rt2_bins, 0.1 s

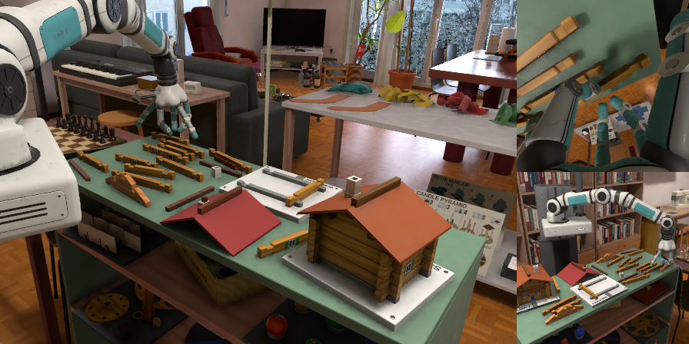R 557 572 45, 9 5 -99, 88 47 11, 22, tips 0 -19 147, 113 -37 129, 11 16 147, -11 16 147, -113 -36 129. Base. Camera 87 -694 470, 49 78 -39, 85 -52 3

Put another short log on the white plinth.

0 128 128 126 128 128 128 218 128 128 128 128 128 128 128 128 128 128 128 128 128 128 128 128 128 128
